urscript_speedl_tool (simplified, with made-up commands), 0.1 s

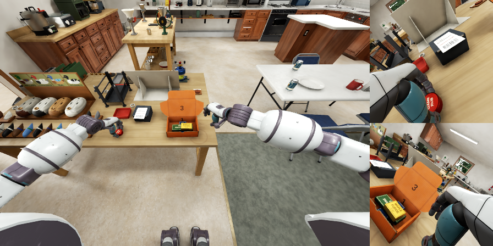R 152 564 508, -9 97 24, -35 -26 90, 53, tips 21 21 153, 30 94 154, 6 94 154. L -473 712 519, -1 100 1, 0 1 -100, 45, tips 21 -23 153, 30 -89 155, 5 -89 155. Base. Head 0 50. Camera 1534, 0 77 64, 100 0 0

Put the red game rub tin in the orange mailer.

right: speedl(in_tool([0.000, 0.000, 0.000, 0.00, 0.00, 0.00]), a=5)
right: rq_move(141)
right: set_thumb([0.000, 0.000, 0.000])
right: set_index([0.000, 0.000, 0.000])
right: set_middle([0.000, 0.000, 0.000])
left: speedl(in_tool([0.000, -0.001, -0.118, 0.00, 0.00, 0.00]), a=5)
left: rq_move(190)
left: set_thumb([0.000, 0.000, 0.000])
left: set_index([0.000, 0.000, 0.000])
left: set_middle([0.000, 0.000, 0.000])
set_base([0.000, 0.000, 0.00])
set_head([0.00, 0.00])
